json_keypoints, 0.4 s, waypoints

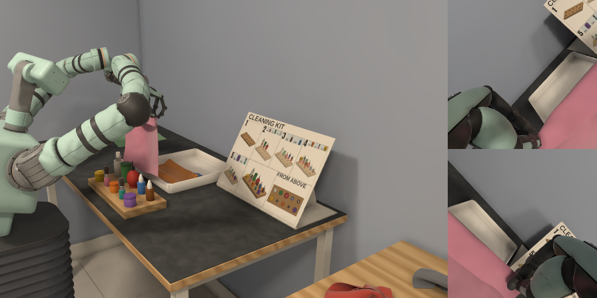R 538 -103 1086, 0 0 -100, 100 0 0, 0, tips 9 42 100, 17 33 102, 4 52 103. L 541 94 1088, 1 0 -100, -100 1 -1, 0, tips 15 -28 104, 17 -35 103, 6 -37 105. Base. Camera -127 -1452 1461, 55 77 -32, 82 -58 0
{"right": {"points": [538.6, -102.8, 1205.6, 528.2, -102.8, 1085.7, 548.2, -102.9, 1085.6], "thumb": [9.3, 41.9, 100.0], "index": [16.7, 33.1, 101.6], "middle": [3.6, 52.4, 103.5]}, "left": {"points": [540.4, 94.2, 1207.8, 531.0, 94.3, 1087.8, 551.0, 94.2, 1087.9], "thumb": [14.9, -28.2, 104.2], "index": [17.1, -34.9, 102.8], "middle": [5.9, -37.4, 105.1]}, "base": [0.0, 0.0, 0.000]}

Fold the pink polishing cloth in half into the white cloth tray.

{"right": {"points": [545.0, -101.7, 1173.1, 534.1, -102.1, 1053.1, 555.5, -102.2, 1053.1], "thumb": [15.2, 55.0, 93.9], "index": [15.8, 23.6, 95.8], "middle": [3.9, 47.4, 101.5]}, "left": {"points": [556.8, 94.7, 1177.8, 547.4, 94.8, 1057.8, 567.5, 94.6, 1057.9], "thumb": [14.6, -46.2, 97.6], "index": [15.8, -27.1, 98.6], "middle": [3.9, -31.8, 101.4]}, "base": [0.1, -0.6, 0.000]}
